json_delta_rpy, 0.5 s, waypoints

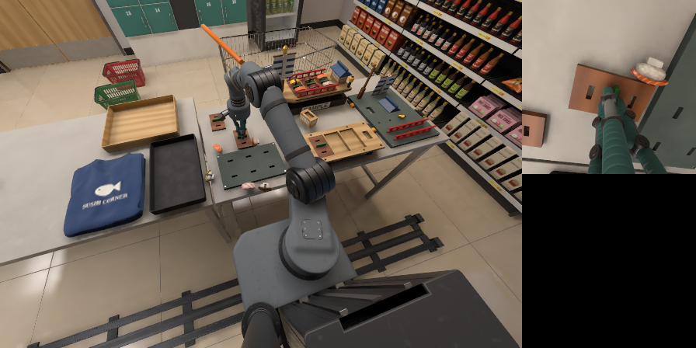R 681 38 16, 1 0 -100, -52 -85 -1, 14. Base. Camera 6 148 727, 50 -16 -85, -30 -95 0

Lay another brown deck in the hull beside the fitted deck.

{"arm": {"position": {"x": 0.1, "y": 0.1, "z": 24.4}, "rotation": {"roll": -0.3, "pitch": 0.1, "yaw": -0.4}, "grip": 0.00}, "base": {"forward": 0.0, "left": -0.6, "turn_left": 0.0}}
